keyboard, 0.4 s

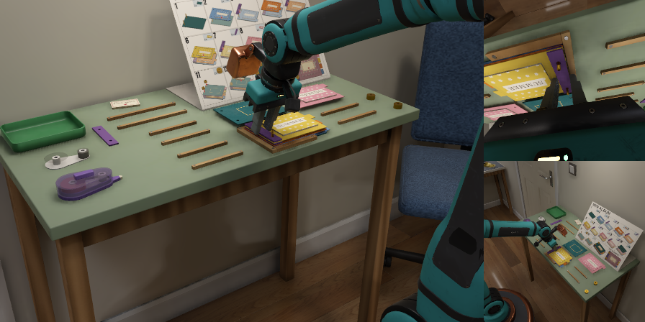R 42 508 1142, -21 93 30, -83 0 -56, 23. Camera 1340, 0 46 89, 100 0 0

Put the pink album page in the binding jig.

> d1 r13 z13
